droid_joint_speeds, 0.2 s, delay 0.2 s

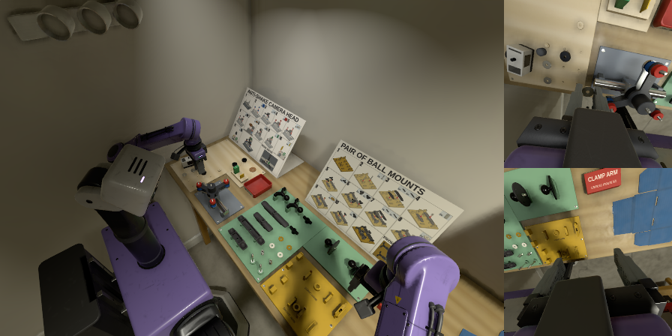R joints 169 68 41 98 56 150 142, 401 -409 228, 0 0 -100, 0 -100 0, 94. L joints 108 88 100 129 -13 -145 102, 346 342 110, 1 0 -100, 0 -100 0, 22. Torso joints 621. Base. Camera 102 -371 811, 42 57 -70, 79 -61 -2

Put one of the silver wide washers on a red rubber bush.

[-0.01, -0.01, 0.01, 0.00, 0.01, 0.00, 0.01, 0.00, -0.01, -0.03, 0.00, 0.23, -0.13, 0.27, 0.03, 0.80, 0.000, 0.000, 0.000, 0.00]
